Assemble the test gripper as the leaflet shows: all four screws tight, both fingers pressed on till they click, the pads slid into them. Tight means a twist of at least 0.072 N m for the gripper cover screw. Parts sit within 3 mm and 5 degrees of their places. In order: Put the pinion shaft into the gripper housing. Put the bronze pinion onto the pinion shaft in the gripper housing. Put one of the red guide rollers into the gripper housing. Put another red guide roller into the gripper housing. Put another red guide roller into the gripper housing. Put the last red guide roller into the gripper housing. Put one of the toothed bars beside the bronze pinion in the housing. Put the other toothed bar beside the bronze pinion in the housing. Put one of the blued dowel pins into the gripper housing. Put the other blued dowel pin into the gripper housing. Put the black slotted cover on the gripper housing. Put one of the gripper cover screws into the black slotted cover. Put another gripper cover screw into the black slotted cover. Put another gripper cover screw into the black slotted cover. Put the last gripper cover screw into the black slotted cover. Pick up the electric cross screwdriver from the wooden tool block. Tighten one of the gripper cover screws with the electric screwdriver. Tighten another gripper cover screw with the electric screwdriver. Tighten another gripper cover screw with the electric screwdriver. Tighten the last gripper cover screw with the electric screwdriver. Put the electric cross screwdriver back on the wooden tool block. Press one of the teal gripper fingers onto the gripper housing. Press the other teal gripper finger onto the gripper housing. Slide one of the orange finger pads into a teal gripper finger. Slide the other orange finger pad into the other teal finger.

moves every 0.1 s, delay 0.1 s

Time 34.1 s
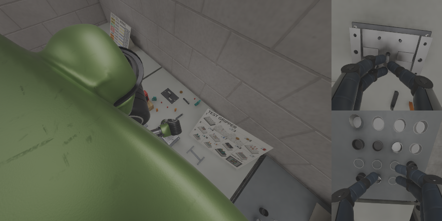C565 R655687138500600500437500422030t500476646i512523646m488523646e576647175 L503711303503600495433506574000t500509646i512490647m488496645e432644268

hold
hold
L499501500500500501500
L498503501500500503500
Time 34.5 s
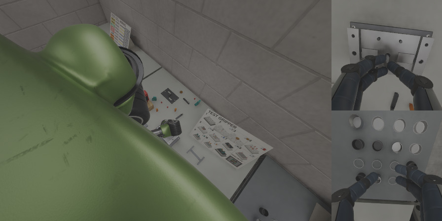C565 R655687138500600500437500422030t500476646i512523646m488523646e576647175 L503712303503600495433506574000t500509646i512490647m488496645e432644269

L498504501500500504500
L498505500500500504500
L498506500
L499507500
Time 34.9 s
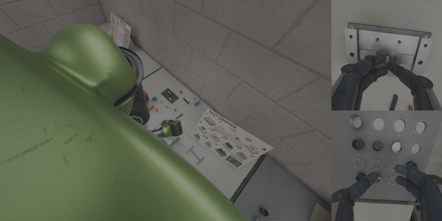C565 R655687138500600500437500422030t500476646i512523646m488523646e576647175 L503713303498600495433503574000t500509646i512490647m488496645e434645270

L499508500
L499509500
L499510501
L499510501
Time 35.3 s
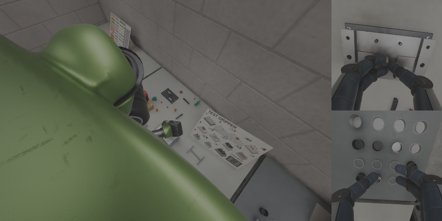C565 R655687138500600500437500422030t500476646i512523646m488523646e576647175 L503716303498600495433502574000t500509646i512490647m488496645e434645270

L499507500
hold
hold
hold
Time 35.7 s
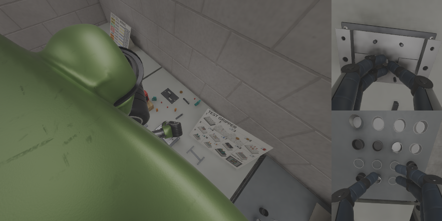C565 R655687138500600500437500422030t500476646i512523646m488523646e576647175 L503718303498600495433502574000t500509646i512490647m488496645e434646270

Lt500498499i500504498
Lt500501500i500501500
Lt500502500i500498500m500498500
Lt500503500i500497500m500497500
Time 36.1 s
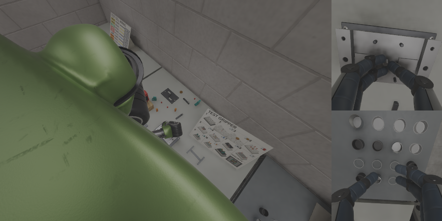C565 R655687138500600500437500422030t500476646i512523646m488523646e576647175 L503718303498600495433502574001t500510646i512489647m488495645e434646270

Lt500504500i500496500m500495500
Lt500505500i500496500m500494501
Lt500505500i500498500m500494501
Lt500505500m500495501
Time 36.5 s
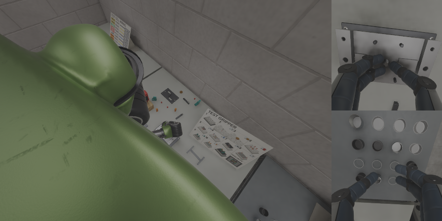C565 R655687138500600500437500422030t500476646i512523646m488523646e576647175 L503718303498600495433502574010t500514645i512486647m488490645e434646270

Lm500496501
hold
hold
L499493502t500508501i500495500m500494501
L500485506t500518501i500487500m500486501
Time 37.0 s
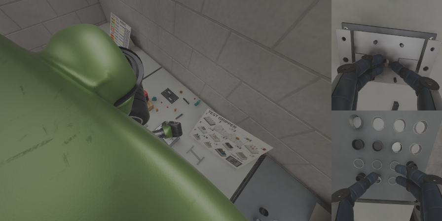C565 R655687138500600500437500422030t500476646i512523646m488523646e576647175 L503718303498600495433502574013t500516645i512486647m488486646e434646270

L505482518500501500500t500518500m500487500
L510485531500503500500t500508500
L515489546501504500500t500499500
L518492555501505500500m500498500
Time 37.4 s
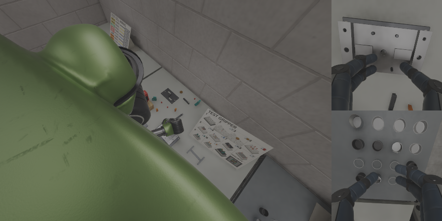C565 R655687138500600500437500422030t500476646i512523646m488523646e577647175 L505713310498600495434503575042t500533645i512473647m488473646e441648266

L519494561501505500500
L520496562501505499500
L520498562502505499500
L520499562502505499500
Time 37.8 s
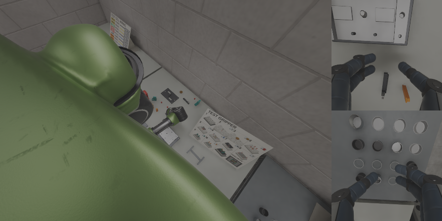C565 R655687138500600500437500422030t500476646i512523646m488523646e576647175 L512711331498600495439503579040t500529646i512473647m488472647e458653269

L520499562502506500500
L520499562502506500500
L520500561502506499500
L520501561502505499500
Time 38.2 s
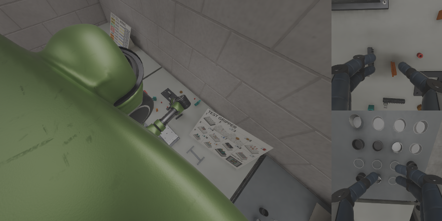C565 R655687138500600500437500422030t500476646i512523646m488523646e576647175 L520711353498600496444502583039t500529646i512473647m488472647e472655280

L520502561502505499500
L520502561502505499500
L520504561502505499500
L520505560502505499500
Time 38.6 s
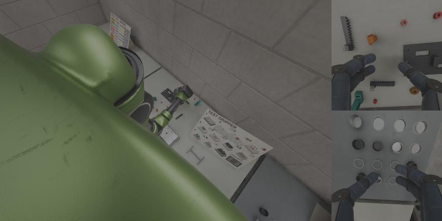C565 R655687138500600500437500422030t500476646i512523646m488523646e576647175 L527712375499600498450502586039t500529646i512473647m488472647e484653296

L520507560502505499500
L520510559501505499500
L518515556501505499500
L517520550501505499500
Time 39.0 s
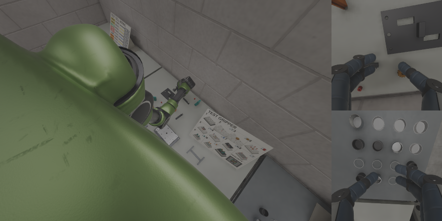C565 R655687138500600500437500422030t500476646i512523646m488523646e576647175 L535715396499600498455501589039t500529646i512473647m488472647e495646314

L512525537502504499500
L508525523
L503518510
L500508503501501499500
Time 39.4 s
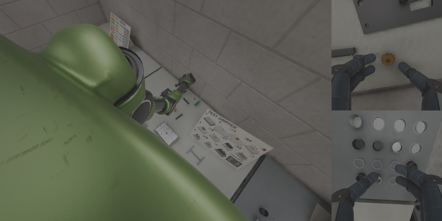C565 R655687137500600500437500422030t500476646i512523646m488523646e576647174 L539723409500600499459500591039t500529646i512473647m488472647e502638325

L499502500
hold
hold
L499504499
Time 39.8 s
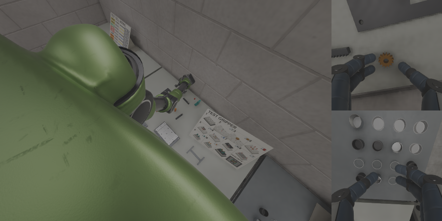C565 R655687137500600500437500422030t500476646i512523646m488523646e576647175 L539724409500600500460500592039t500529646i512473647m488472647e502638326

L499509499
L499512499
L499511499
L499507500
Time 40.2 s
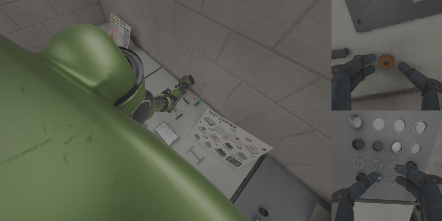C565 R655687137500600500437500422030t500476646i512523646m488523646e576647175 L539727409500600500460500592039t500529646i512473647m488472647e503637326

hold
Li500499500
hold
hold
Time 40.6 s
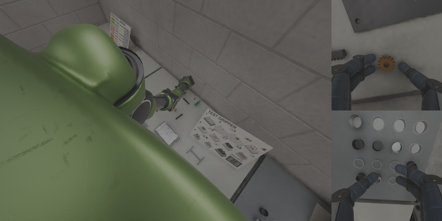C565 R655687138500600500437500422030t500476646i512523646m488523646e576647175 L540728410500600500460500592039t500529646i512472647m488472647e503636328

Lt500495500i500504500m500504500
Li500505500m500505500
Lt500495500
Lt500495500i500505500m500505500
Lt500495500i500505500m500505500
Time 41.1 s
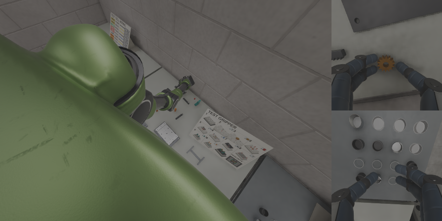C565 R655687138500600500437500422030t500476646i512523646m488523646e576647175 L540728410500600500460500592030t500524646i512477647m488477646e503636328

Lt500495500i500505500m500505500
Lt500495500i500505500m500505500
Lt500499500i500501500m500501500
Lt500495498i500502499m500502499
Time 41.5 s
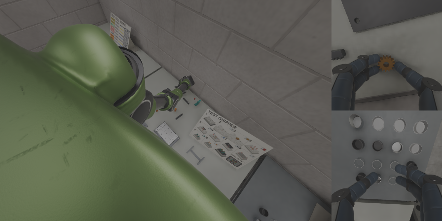C565 R655687138500600500437500422030t500476646i512523646m488523646e576647175 L540728410500600501460500592025t500522646i512480647m488480647e503636328

Lt500492497i500504498m500505498
hold
Li500505499
hold
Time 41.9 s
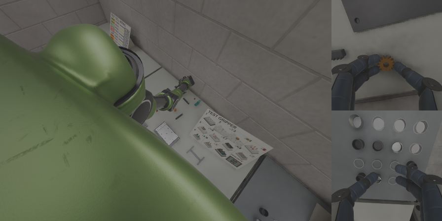C565 R655687138500600500437500422030t500476646i512523646m488523646e576647175 L540729410500600500460500592023t500521645i512480646m488481646e503636328

hold
L498494497
L497486494500502500500
L493477482500506500500
L488472468500510500500
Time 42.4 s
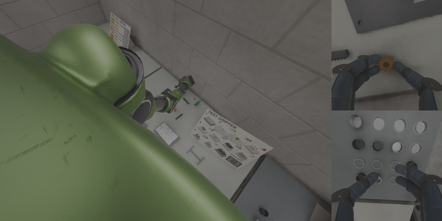C565 R655687137500600500437499422030t500476646i512523646m488523646e576647174 L539725407500600500462500593023t500520645i512480647m488481646e500640322

L483473453500514500500
L480476445500516500500
L479481441500517500500
L478485440499517500500
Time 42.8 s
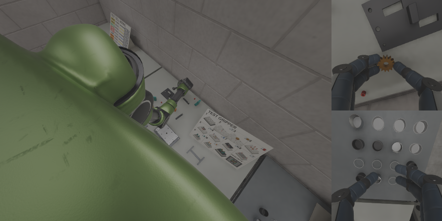C565 R655687138500600500437500422030t500476646i512523646m488523646e576647175 L533716390500600501479499598023t500520645i512480647m488481646e487651302

L478488440499517500500
L478489439499517500500
L478490439500518500500
L478490439500518500500
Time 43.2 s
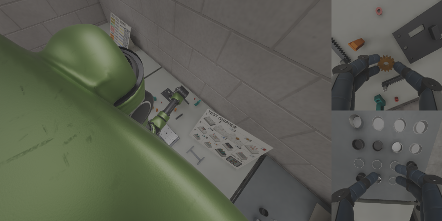C565 R655687138500600500437500422030t500476646i512523646m488523646e576647175 L526712368500600501500499600023t500520645i512480647m488481646e473655281

L478492439499517500500
L478493439499517500500
L478494439499517500500
L478494439499517500500
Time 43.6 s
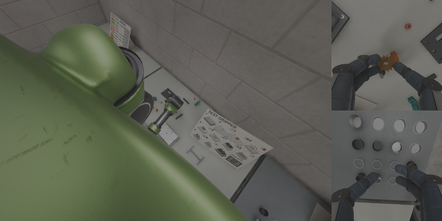C565 R655687138500600500437500422030t500476646i512523646m488523646e576647175 L518709347500600501522499598023t500520645i512480647m488481646e458652264

L478495439499517500500
L478497439499517499500
L478499440500517499500
L478501440500517499500
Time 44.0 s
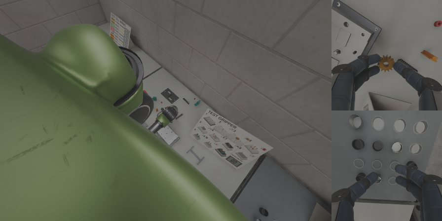C565 R655687138500600500437500422030t500476646i512523646m488523646e576647175 L512708328500600500539500592023t500520645i512480647m488481646e445646253

L479505442499517500500
L480510447499516500500
L485516460499512500500
L490519474499509499500
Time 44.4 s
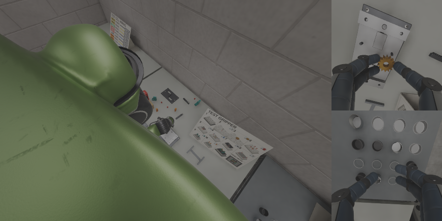C565 R655687138500600500437500422030t500476646i512523646m488523646e577647176 L504711306500600501558499581023t500520645i512480647m488481646e419633254

L495515487
hold
hold
hold
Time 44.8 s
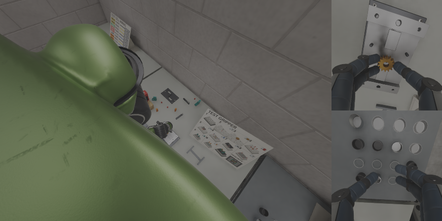C565 R655687138500600500437500422030t500476646i512523646m488523646e577647175 L503714302501600500562500579023t500520645i512480647m488481646e416631257

L499500500
hold
L499500501500499501500
L500501501500497501500
L500501501500496501500
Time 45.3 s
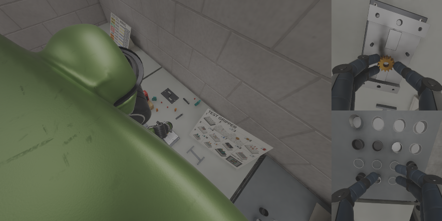C565 R655687138500600500437500422030t500476646i512523646m488523646e577647175 L503715302500600500561500579023t500520645i512480647m488481646e416632259

L500501501500496501500
L500501501499496501500
L500502501499497501500
L500504501
